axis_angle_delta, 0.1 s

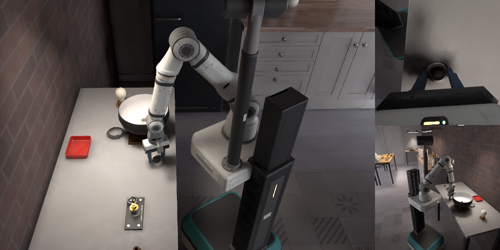R 207 355 17, 1 1 -100, 18 98 1, 49. Base. Camera -765 840 1191, 62 -42 -67, -54 -84 2

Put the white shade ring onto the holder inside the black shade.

position: 0.0 0.0 0.9; rotation: 0.00 0.00 1.00 2.0; gripper: 4.0
base: 0.0 0.0 0.0
